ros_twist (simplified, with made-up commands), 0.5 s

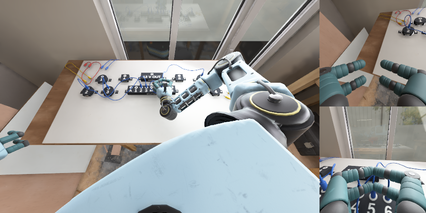R 479 -261 97, 93 -37 -5, -37 -93 0, 0, tips 19 -3 109, 19 6 106, -19 6 108, -19 -5 109. L 458 395 182, 78 0 -62, -18 -96 -23, 26, tips 19 21 109, 19 -21 109, -19 -21 109, -19 21 109. Base. Head -30 61. Camera 104 -30 575, 41 -24 -88, -51 -86 0

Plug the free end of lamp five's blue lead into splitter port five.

right_twist: {linear: {x: 0.002, y: -0.001, z: 0.005}, angular: {x: 0.00, y: 0.00, z: 0.00}}
right_gripper: {position: 0.014}
right_thumb: {thumb_x: 0.000, thumb_y: -0.050, thumb_z: 0.024}
right_index: {index_x: 0.000, index_y: 0.050, index_z: 0.034}
right_middle: {middle_x: 0.000, middle_y: 0.058, middle_z: 0.036}
right_ring: {ring_x: 0.000, ring_y: -0.057, ring_z: 0.036}
left_twist: {linear: {x: 0.003, y: -0.001, z: -0.001}, angular: {x: 0.00, y: 0.00, z: 0.00}}
left_gripper: {position: 0.025}
left_thumb: {thumb_x: 0.000, thumb_y: 0.000, thumb_z: 0.000}
left_index: {index_x: 0.000, index_y: 0.000, index_z: 0.000}
left_middle: {middle_x: 0.000, middle_y: 0.000, middle_z: 0.000}
left_ring: {ring_x: 0.000, ring_y: 0.000, ring_z: 0.000}
cmd_vel: {linear: {x: 0.000, y: 0.000}, angular: {z: 0.000}}
head: {pan: 0.00, tilt: 0.00}
